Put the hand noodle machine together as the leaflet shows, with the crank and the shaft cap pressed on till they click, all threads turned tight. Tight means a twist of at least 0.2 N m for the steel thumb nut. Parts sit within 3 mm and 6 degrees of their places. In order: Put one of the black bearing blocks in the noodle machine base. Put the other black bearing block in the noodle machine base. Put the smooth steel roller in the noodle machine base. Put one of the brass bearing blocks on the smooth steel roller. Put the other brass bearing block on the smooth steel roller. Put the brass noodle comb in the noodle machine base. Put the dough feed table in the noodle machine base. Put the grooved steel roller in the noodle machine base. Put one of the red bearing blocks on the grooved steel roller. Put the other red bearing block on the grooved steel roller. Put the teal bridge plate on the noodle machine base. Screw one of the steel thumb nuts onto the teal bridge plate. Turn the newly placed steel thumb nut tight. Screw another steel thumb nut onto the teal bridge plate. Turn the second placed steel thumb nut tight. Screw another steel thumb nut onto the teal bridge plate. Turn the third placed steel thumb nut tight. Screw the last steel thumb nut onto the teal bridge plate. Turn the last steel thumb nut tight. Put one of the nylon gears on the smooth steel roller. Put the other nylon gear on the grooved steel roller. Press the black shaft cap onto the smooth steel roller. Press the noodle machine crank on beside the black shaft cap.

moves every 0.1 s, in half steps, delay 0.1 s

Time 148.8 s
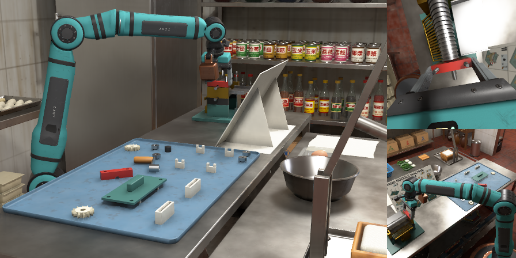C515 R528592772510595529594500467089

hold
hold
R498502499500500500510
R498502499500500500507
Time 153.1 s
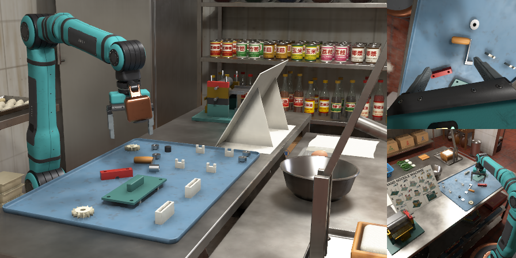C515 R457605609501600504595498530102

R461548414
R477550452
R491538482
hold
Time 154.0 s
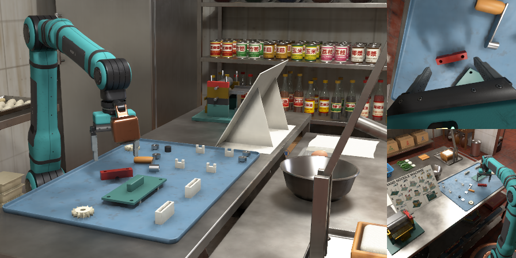C515 R450615592500600500593500536102

hold
R500496504
R502496505
hold
R500498504
hold
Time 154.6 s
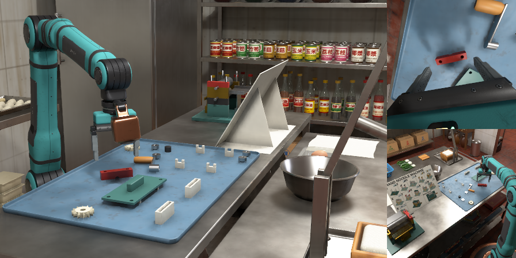C515 R450615593500600500593500536102

hold
R498514504
R498530504
R498548504
R498556504
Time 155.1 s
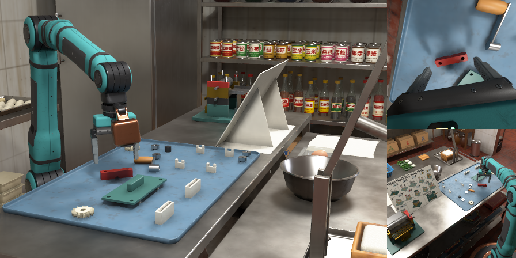C515 R450618593500600500593500536102

R498554504
R498542504
R498526504
hold
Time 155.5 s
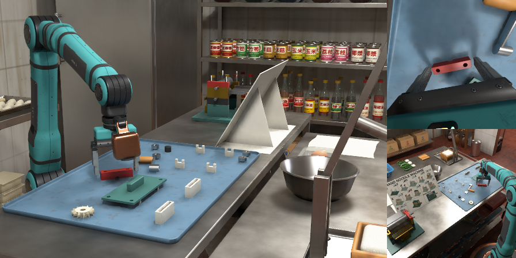C515 R450627593500600500593500536102

R499502502
R499498502500500500460
R499498502500500500460
R499498502500500500460
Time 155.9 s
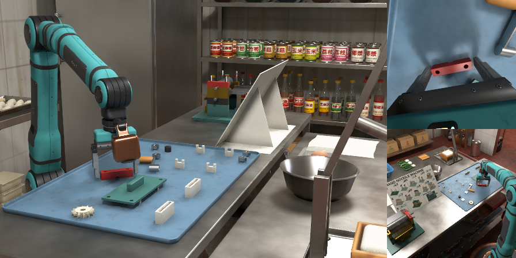C515 R450628593500600500593500536091

R499498502500500500490
R499498502500500500490
R499498502500500500490
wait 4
R501476503
R503454511500498500500
R514434539498488499500
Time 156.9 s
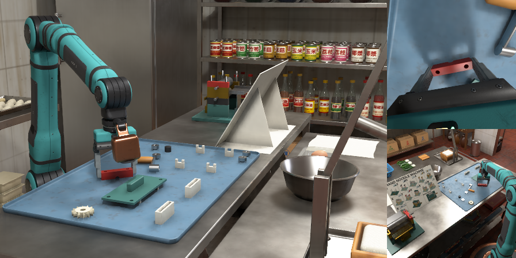C515 R450628593500600501593500536089

R529428574498476499500
R544436611500466500500
R554446634500458500500
R561456648500454500500
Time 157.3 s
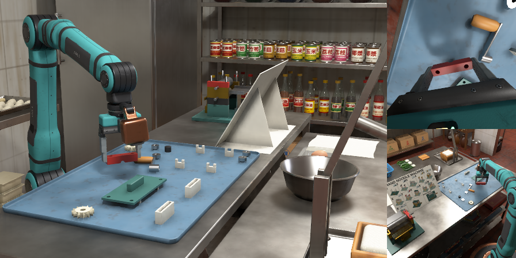C515 R454617602500600500589500546089

R562460654500452500500
R563460657501450498500
R563460657503450499500
R563462657503450499500
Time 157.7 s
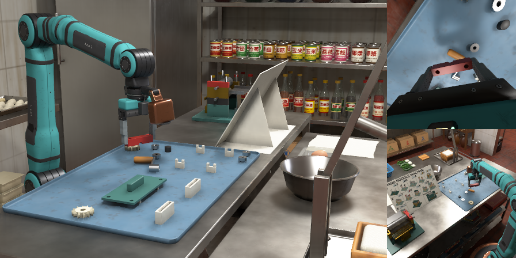C515 R464611626500600499574501567089

R563462657503450499500
R563462657503450499500
R563460657503450499500
R563460657503452499500
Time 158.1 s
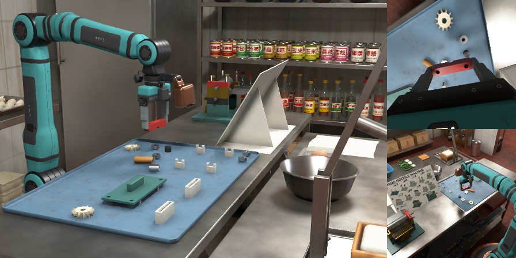C515 R474605651500600499552501585089

R563462657502452501500
R563462657500450500500
R563462657501450498500
R563462657503450499500
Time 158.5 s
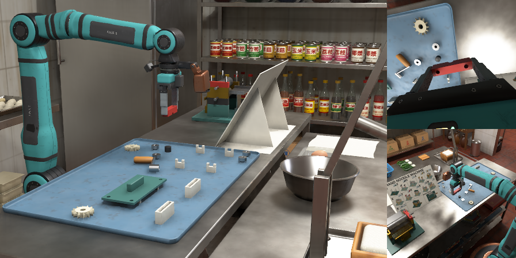C515 R484599676499600499527501596089

R563462657503452499500
R564462655503452499500
R563462657503450499500
R563460657502450501500
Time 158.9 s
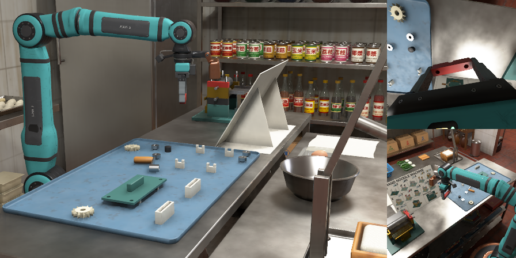C515 R495593701500600499499501600089

R563462657502450501500
R564462655502450501500
R564462655503450499500
R564462655503452499500
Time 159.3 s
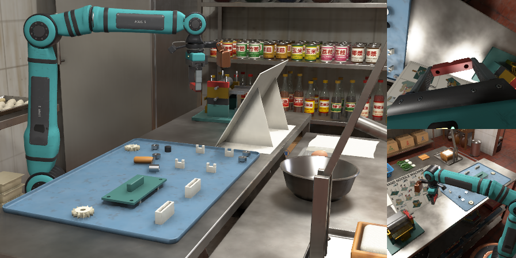C515 R505587726500600499471501596089

R563462657503452499500
R563462657502450501500
R564462655502450501500
R564462655502450501500
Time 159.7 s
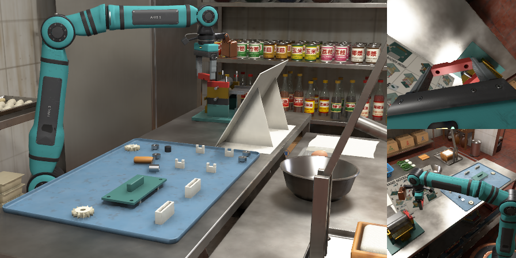C515 R516581751500600499446501584089

R564462655502450501500
R562462654502450501500
R562462654503452499500
R562462654503452499500
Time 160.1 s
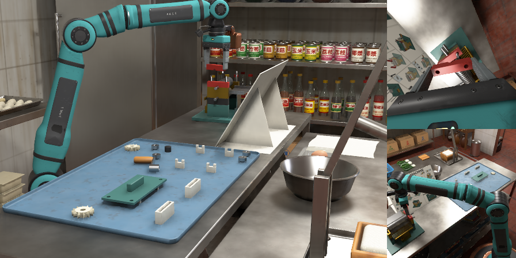C515 R526575776499600499425500566089

R561466651500452500500
R558492640500454500500
R548522620500462500500
R532546582502474501500
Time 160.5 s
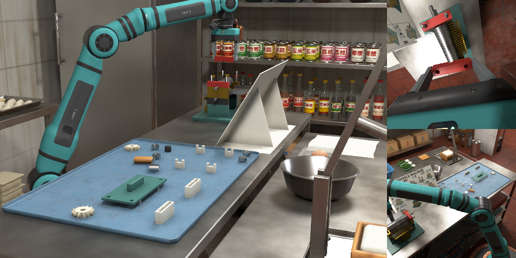C515 R536570800500600499410500544089

R515552544
R505538516
R500520504
hold
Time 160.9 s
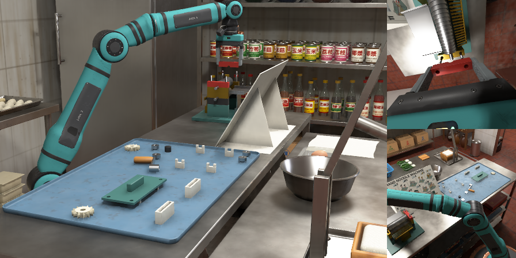C515 R541578810499600499406499533089

hold
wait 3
R496496498
R496496495
hold
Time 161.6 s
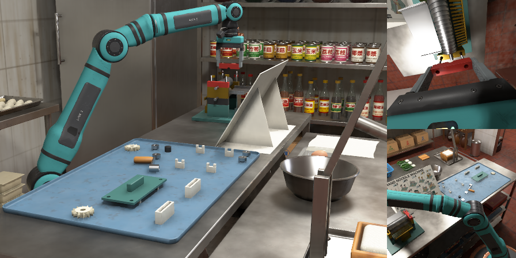C515 R541579811499600500406499533089

hold
R496496498
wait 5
R496504498
R499512497
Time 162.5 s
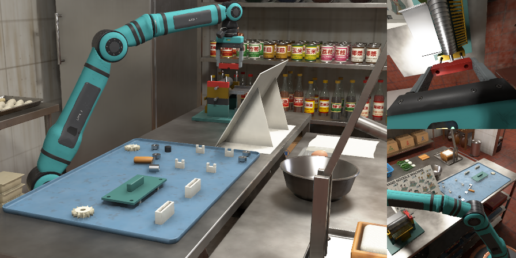C515 R541579810499600500406499533089

R499522497
R499528497
R498542499501498498500
R496554498
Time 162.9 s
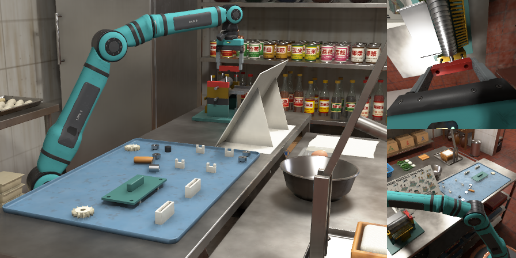C515 R541583810499600500406499533089

R496556500
R496546500500500500500
R496526500
hold
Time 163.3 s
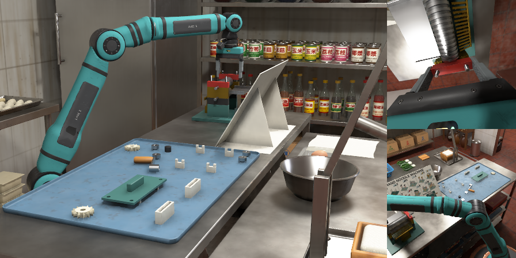C515 R541592810500600500405500533089

hold
R498500499
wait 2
R498500499500500500510
R498500499500500500507
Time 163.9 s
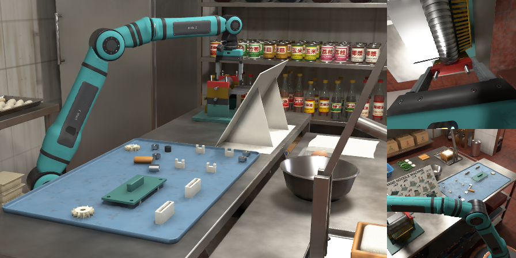C515 R541593810500600500405500533089

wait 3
R496496498
hold
hold
R496474498
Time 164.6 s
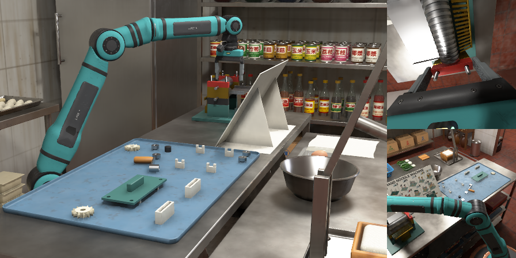C515 R541594810499600500405500533096

R497450496
R493416487
R489398469500500500496
R477404432
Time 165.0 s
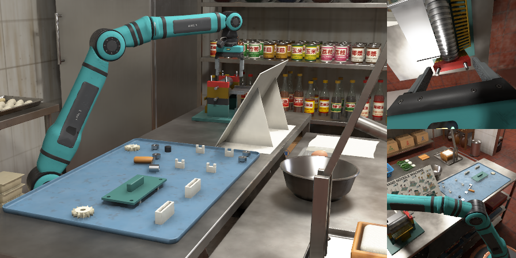C515 R541588809499600500405499533096

R467428395500500500492
R457462365
R452492349500502500496
R449508341
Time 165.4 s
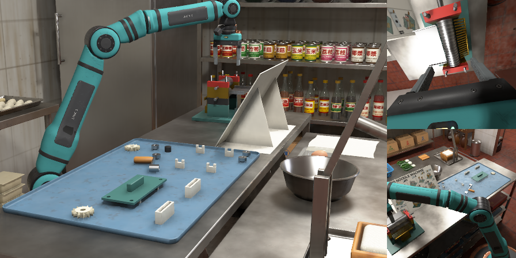C515 R536575795499600500405499533088

R449516338498502499497
R449516338
R449518338498500499496
R449518338
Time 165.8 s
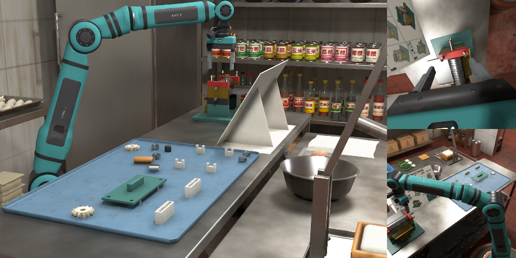C515 R529577770500600500406500534081

R449518338500500500497
R447516337
R450516336498502499496
R448516336
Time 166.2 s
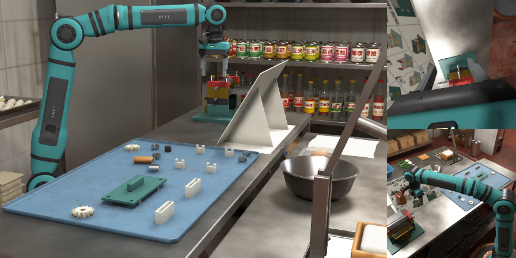C515 R521581744500600501406499533074

R450518336498502499497
R450518336
R450518336497500501496
R450518336497500501500
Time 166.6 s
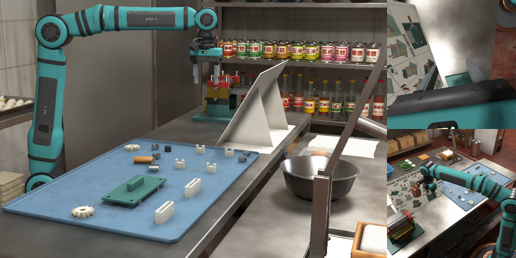C515 R513584717500600501406500534067

R450516336498500499496
R450518336
R450518336498502499497
R448518336
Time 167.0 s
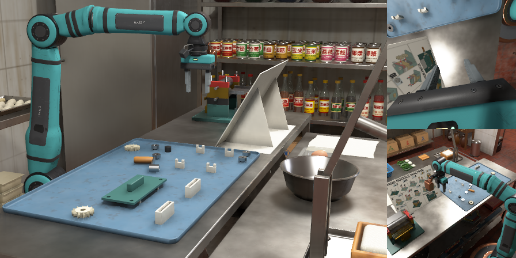C515 R506587691500600501406500534059

R450518336497502501496
R450518336
R450518336499502502497
R450518335
